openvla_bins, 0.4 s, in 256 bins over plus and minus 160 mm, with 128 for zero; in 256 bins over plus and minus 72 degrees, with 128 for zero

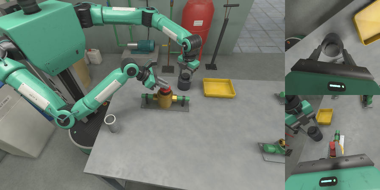R 115 -51 721, 82 32 48, 11 74 -67, 17. L 254 -112 849, 9 66 75, 61 56 -56, 72. Base. Camera 673, -9 -66 -75

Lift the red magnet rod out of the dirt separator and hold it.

128 123 122 128 128 128 21 128 126 125 127 131 129 166 128 128 128
